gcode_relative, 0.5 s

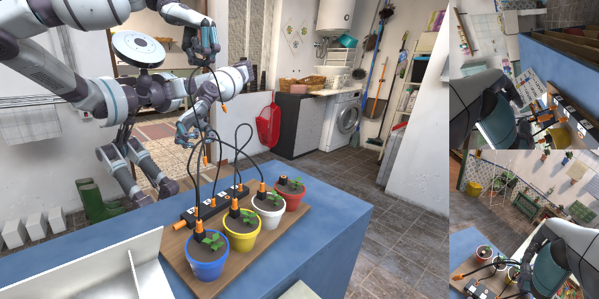R 757 -240 430, 18 -2 -98, 98 -9 18, 0, tips 24 48 134, 28 65 136, 9 55 79. L 733 -239 190, 80 -38 -47, 44 90 2, 17, tips 24 -32 133, 25 -84 135, 9 -55 93. Base. Camera 1167 -744 455, -51 76 -39, 83 56 0

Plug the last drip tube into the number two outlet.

T2 G91 G1 X2.2 Y-1.2 Z-0.5 A0.0 B0.0 C0.0 S16.4
